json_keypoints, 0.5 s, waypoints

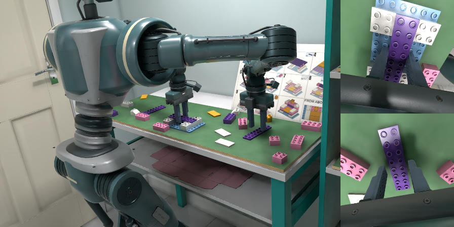R 426 -300 43, -1 -1 -100, -9 -100 1, 38. L 353 -3 46, 1 1 -100, -100 1 -1, 31. Base. Camera -535 -880 531, 64 68 -35, 69 -71 -12
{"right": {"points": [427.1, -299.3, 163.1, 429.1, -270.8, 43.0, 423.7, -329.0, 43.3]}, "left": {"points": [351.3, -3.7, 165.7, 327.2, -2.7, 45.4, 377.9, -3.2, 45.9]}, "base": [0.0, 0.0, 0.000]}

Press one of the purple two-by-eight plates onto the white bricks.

{"right": {"points": [426.8, -299.1, 160.4, 429.1, -270.6, 40.3, 423.4, -328.8, 40.6]}, "left": {"points": [351.2, -3.7, 169.4, 342.5, -2.7, 49.3, 362.5, -2.9, 49.5]}}
